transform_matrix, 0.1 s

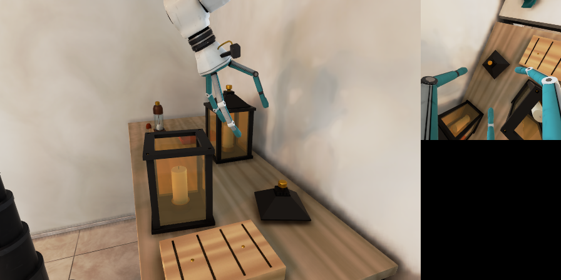R 648 -228 1072, 46 -11 -88, -86 21 -47, 132, tips 0 -71 200, 63 36 200, -64 37 200. Camera 295 -761 1250, 41 84 -35, 90 -44 -1
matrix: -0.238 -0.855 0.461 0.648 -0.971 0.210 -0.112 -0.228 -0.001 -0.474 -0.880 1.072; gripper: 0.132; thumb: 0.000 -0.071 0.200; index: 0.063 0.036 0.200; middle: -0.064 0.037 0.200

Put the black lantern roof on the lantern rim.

matrix: -0.229 -0.819 0.527 0.692 -0.973 0.194 -0.121 -0.251 -0.003 -0.540 -0.841 1.025; gripper: 0.111; thumb: 0.000 -0.059 0.200; index: 0.053 0.030 0.200; middle: -0.054 0.031 0.200
